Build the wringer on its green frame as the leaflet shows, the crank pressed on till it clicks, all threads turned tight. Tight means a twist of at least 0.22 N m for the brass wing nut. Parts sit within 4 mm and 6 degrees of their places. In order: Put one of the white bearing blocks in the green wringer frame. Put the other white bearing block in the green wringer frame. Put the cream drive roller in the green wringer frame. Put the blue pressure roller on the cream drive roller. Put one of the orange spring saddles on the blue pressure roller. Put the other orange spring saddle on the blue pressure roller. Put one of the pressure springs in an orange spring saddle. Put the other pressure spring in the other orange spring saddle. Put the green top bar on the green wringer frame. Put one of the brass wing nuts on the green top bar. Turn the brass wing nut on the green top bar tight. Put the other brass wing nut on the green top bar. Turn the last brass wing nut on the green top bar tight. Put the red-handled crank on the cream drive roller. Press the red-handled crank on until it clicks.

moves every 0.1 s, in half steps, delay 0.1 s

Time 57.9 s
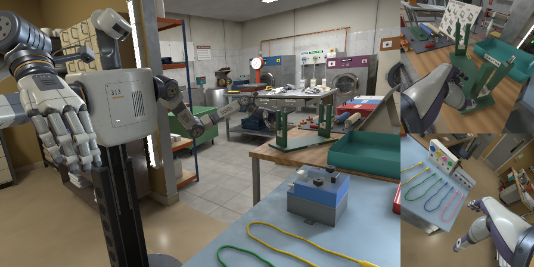C516 R443537344500600500573500432096t515488623i521606624m504606625r487607622l472604602e349521362 L595588567524571433406500466046t515492626i516412627m505452598r489462583l480464568e484583577

Lm500452515r499440528l491438529
Lr500465506l494449505
Lm500491499r500484498l499476494
Lr500492498l501490495
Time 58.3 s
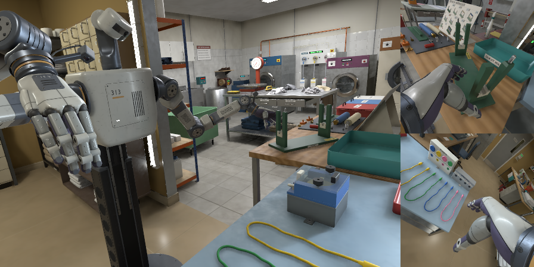C516 R443537344500600500573500432096t515488623i521606624m504606625r487607622l472604602e349521362 L595588567524571433406500466096t515512623i521395624m504396625r488400623l472404606e484583577

Lr500494499
Ll499493496
hold
hold
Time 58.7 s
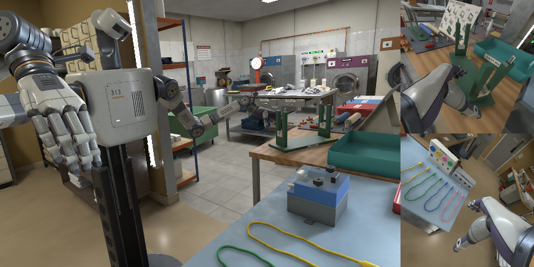C516 R443537344500600500573500432096t515488623i521606624m504606625r487607622l472604602e349521362 L595588567524571433406500466096t515512623i521394624m504394625r487393622l472397603e484583577

hold
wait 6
L475496514508512502500t500485501i500515501m500511500r500511500l500510505
L451492528515522504500t500484501i500517501m500513500r500512500l500511505
L435486534520528503500t500486500i500514500m500513500r500511500l500511504
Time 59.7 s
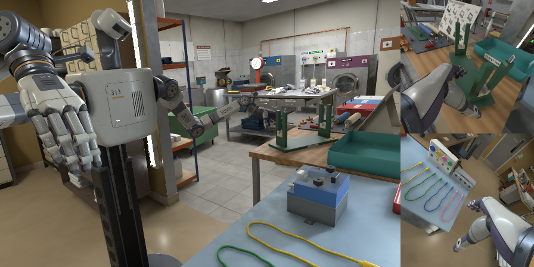C516 R443537344500600500573500432096t515488623i521606624m504606625r487607622l472604602e349521362 L594588567522572434405500469096t515509624i521398625m504396625r488396622l473401605e484583577

L438488531518528503500t500489500m500513500r500511500
L461492520512518503500i500506500m500511500r500511500l500504500
Lt500494500m501500500r500509500l499501499
L500500500t500488499i500508500m500499500l499499499
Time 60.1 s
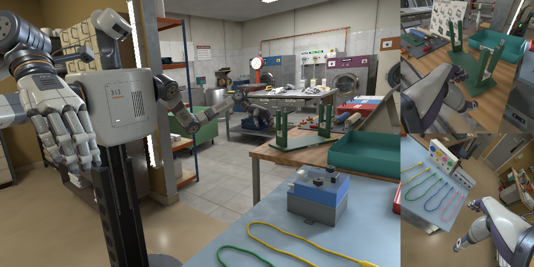C516 R443537344500600500573500432096t515488623i521606624m504606625r487607622l472604602e349521362 L582586574509580440401500485063t515491624i521413625m504414625r488412622l473416610e479579583

Lt500496500i500503500m500502500l499497498
Lt500490499i500506500m500507500l499497498
Lt500506500i500498500m500504500l499497498 B500502500
Ll499497498 B500505500
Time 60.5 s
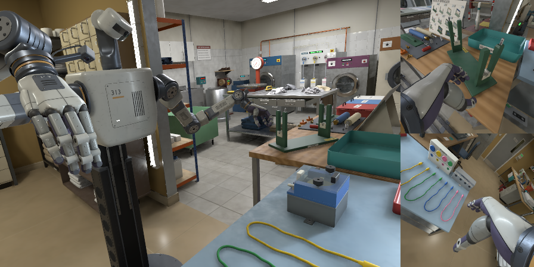C516 R443537344500600500573500432096t515488623i521606624m504606625r487607622l472604602e349521362 L582586574509580440401500486050t515483624i521420625m504416625r488416622l473418611e479579583

Ll499496498 B500511500
Ll499496498 B500518500
L501504502500502500500l499496498 B501524500
L503504503l499496498 B501530500
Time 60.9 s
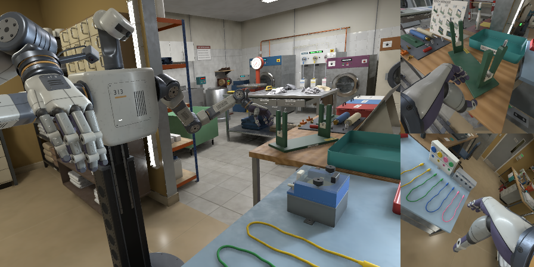C516 R446537347500600500573500432096t515488623i521606624m504606625r487607622l472604602e351521365 L584586576509580441401500485056t515489624i521418625m504418625r488416622l473418611e482579586

Ll499497498 B501535500
Ll499497498 B501541499
B501546499
B501551500
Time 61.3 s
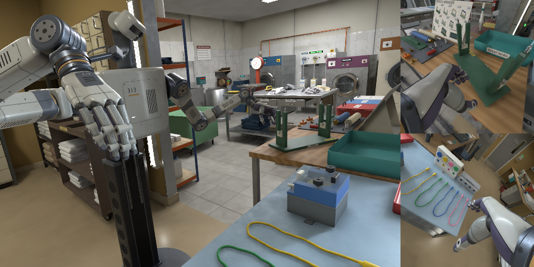C516 R456537357500600500573500432096t515488623i521606624m504606625r487607622l472604602e361521375 L594586586508580441401500486057t515489624i521418625m504418625r488416622l473418611e492579596

B501555500
B501559500
B502563499
B502566500
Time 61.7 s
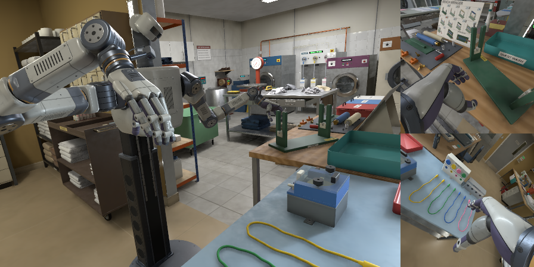C516 R471537373500600500573500432096t515488623i521606624m504606625r487607622l472604602e377521392 L610586603508580441401500486057t515489624i521418625m504418625r488416622l473418611e508579613

B501568500
B501572500
B502574499
B502575499
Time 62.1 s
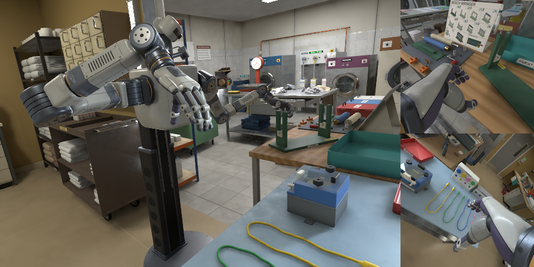C516 R491537394500600500573500432096t515488623i521606624m504606625r487607622l472604602e397521412 L630586623508580441401500487057t515489624i521418625m504418625r488416622l473418611e528579633

B502576499
B502576500
B501576500
B501575500
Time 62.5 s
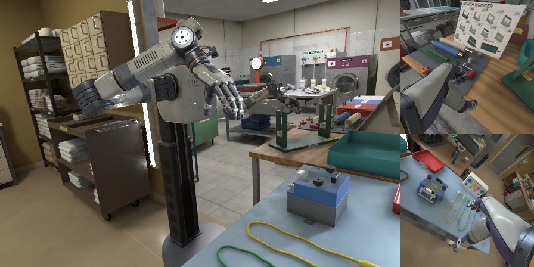C516 R514537417500600500573500432096t515488623i521606624m504606625r487607622l472604602e419521435 L653586646508580441401500487057t515489624i521418625m504418625r488416622l473418611e550579656

B502576499
B502573499
B501571500
B501569500
